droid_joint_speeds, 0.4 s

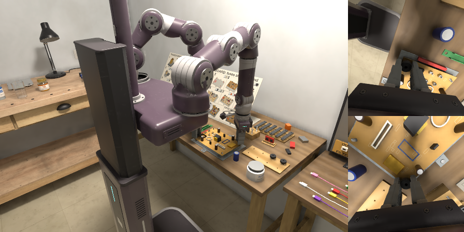R joints -8 73 -4 111 -65 0 111, 409 -139 37, 1 0 -100, 61 79 1, 23. L joints -33 36 61 85 -56 -1 10, 285 38 40, -2 0 -100, 98 19 -2, 23. Torso joints 816. Base. Camera -385 -696 678, 52 71 -47, 79 -61 -5

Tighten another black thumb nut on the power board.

[-0.01, -0.14, 0.27, -0.13, 1.21, -0.01, 0.81, 1.00, -0.01, -0.02, 0.04, -0.04, -0.95, 0.02, -1.06, 1.00, 0.000, 0.000, 0.000, 0.000]
